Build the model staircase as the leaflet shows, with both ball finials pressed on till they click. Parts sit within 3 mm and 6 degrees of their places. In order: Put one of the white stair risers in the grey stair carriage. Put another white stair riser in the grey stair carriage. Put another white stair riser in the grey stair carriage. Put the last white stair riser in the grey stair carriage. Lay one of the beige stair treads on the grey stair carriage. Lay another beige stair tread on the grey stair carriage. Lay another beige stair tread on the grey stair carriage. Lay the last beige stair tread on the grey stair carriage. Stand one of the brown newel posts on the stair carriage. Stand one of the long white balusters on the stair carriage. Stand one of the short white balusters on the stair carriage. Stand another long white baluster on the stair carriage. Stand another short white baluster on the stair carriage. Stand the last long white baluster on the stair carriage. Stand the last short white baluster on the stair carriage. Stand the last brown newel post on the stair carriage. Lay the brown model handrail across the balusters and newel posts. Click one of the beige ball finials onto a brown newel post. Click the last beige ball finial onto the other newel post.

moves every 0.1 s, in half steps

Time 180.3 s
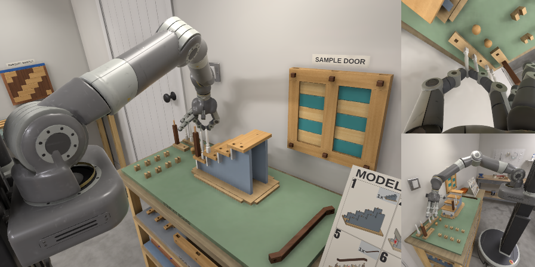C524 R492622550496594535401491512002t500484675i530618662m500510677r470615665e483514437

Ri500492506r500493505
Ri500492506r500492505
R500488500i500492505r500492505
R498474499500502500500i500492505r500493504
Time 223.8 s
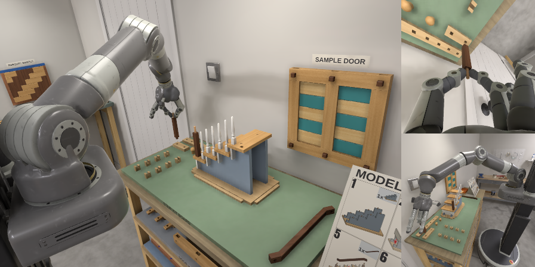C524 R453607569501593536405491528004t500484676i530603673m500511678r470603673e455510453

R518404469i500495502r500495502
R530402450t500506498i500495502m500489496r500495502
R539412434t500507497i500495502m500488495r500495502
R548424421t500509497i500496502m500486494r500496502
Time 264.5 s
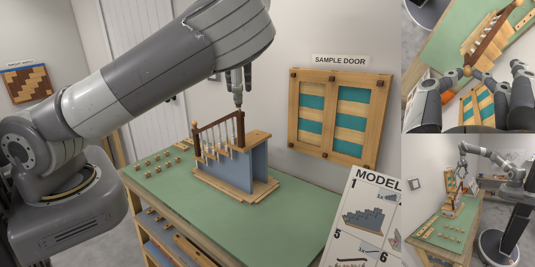C524 R522560453501600505515495599018t500478675i530599675m500519677r470595676e510504352

hold
hold
hold
R503500502
R506502505502500501500e506512505
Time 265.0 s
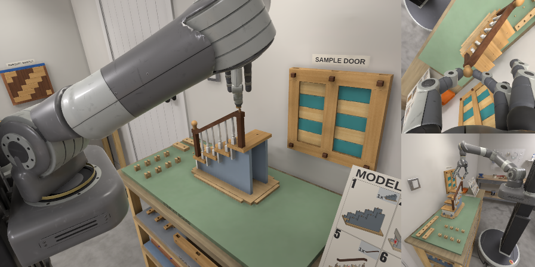C524 R523560453501600505515495599018t500478675i530599675m500519677r470595676e510504352

hold
hold
hold
hold
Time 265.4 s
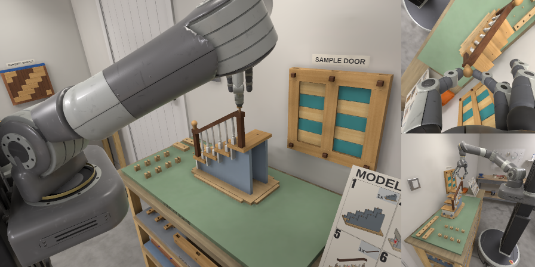C524 R523560453500600505515495599018t500478675i530599675m500519677r470595676e510505353

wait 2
R500500500
R500502500498500499500
R500504500
R500506500
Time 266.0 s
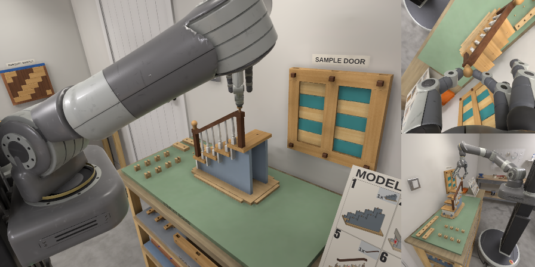C524 R523561453501600505515495599018t500478675i530599675m500519677r470595676e510505353

R500508500
R500508500
R500508500
R500510500
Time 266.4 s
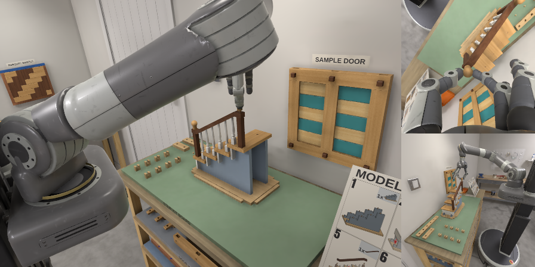C524 R523563453501600505515495599018t500478675i530599675m500519677r470595676e511506353

R500510500
R500506500
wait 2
R500506500
R500510500
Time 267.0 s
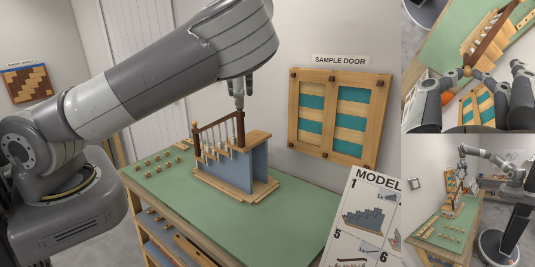C524 R523564453501600505515495599018t500478675i530599675m500519677r470595676e511507353

R500512500
R500514500
R500516500
R500518500
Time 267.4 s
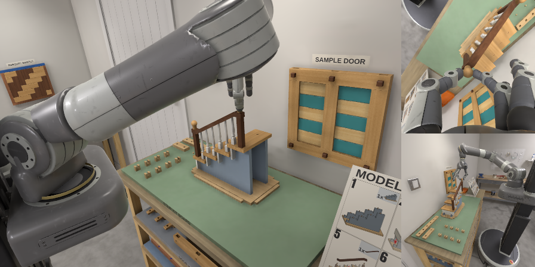C524 R523564453501600505515495599018t500478675i530599675m500519677r470595676e511507353

hold
R503518500
hold
hold
R502508501t500511497i500499500m500482494
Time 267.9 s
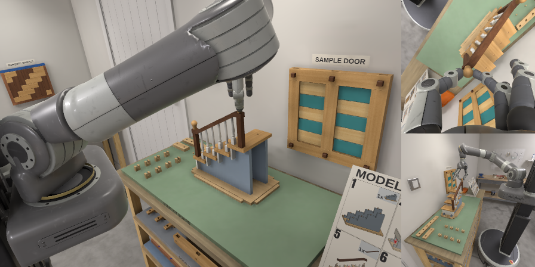C524 R523564453501600505515495599018t500478675i530599675m500519677r470595676e511507352

R502498501t500504499m500494498
R502498501t500499500i500501500m500501500
R500496500t500498500i500501500m500502500
R498482499t500497500m500503500
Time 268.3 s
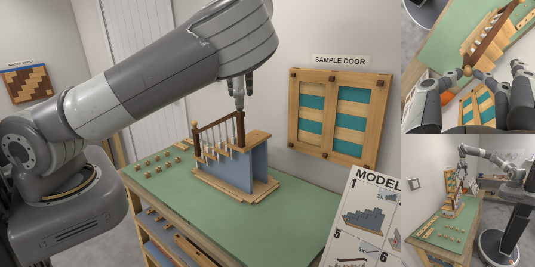C524 R523563453501600505515495599022t500476675i530600675m500522678r470595676e511507353

R497468500t500496500m500503500
R485458504501496498500t500487500i500512492m500513500r500514493e493482500
R469454502502490497500t500479500i500514491m500520500r500520489
R450454490505486494500t500481500i500515490m500520500r500522486
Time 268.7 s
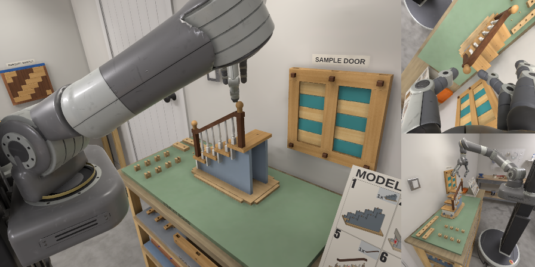C524 R519554453503600506510493599051t500462675i530610668m500536678r470610668e509502352

R433458473506484495500t500487500i500515489r500515489
R426464448503492500500i500512491r500510492
R432472430499504502500r500506495
R451486429495512504500r500504497e463474438
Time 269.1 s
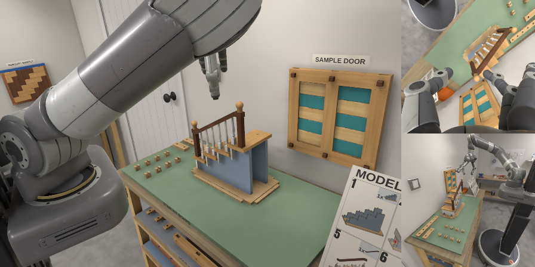C524 R504547441505600509507491599069t500453675i530624658m500545678r470623659e502495340

R469498435494516508500i500501499
R483504455495512506500i500501499r500501499
R487504473496506505500
R489502487498504503500
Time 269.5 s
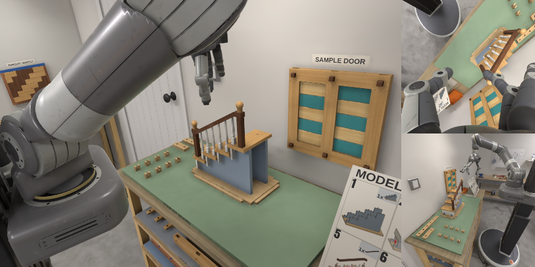C524 R499547433502600506515494599069t500453675i530625657m500545678r470622659e497493331

R495500494r500503497
R498500496
hold
hold
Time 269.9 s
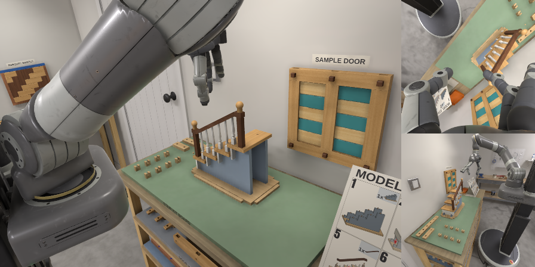C524 R499547432501600506515494599069t500453675i530625657m500545678r470622660e496493330

hold
hold
hold
hold
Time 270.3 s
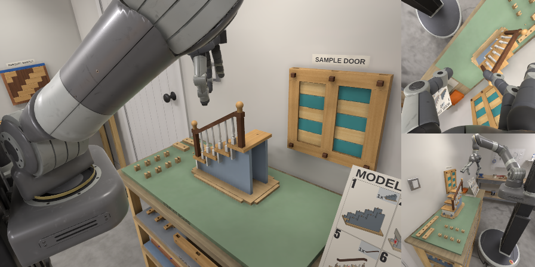C524 R499547432501600506515494599069t500453675i530625657m500545678r470622659e496493330

hold
hold
hold
hold
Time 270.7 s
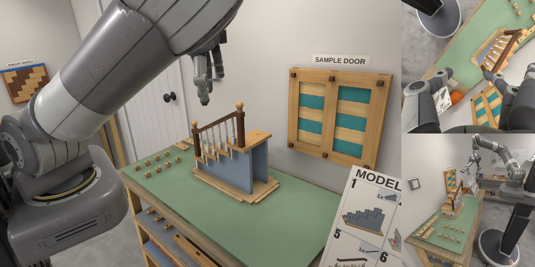C524 R499547432501600506515494599069t500453675i530625657m500545678r470622659e496493330

done
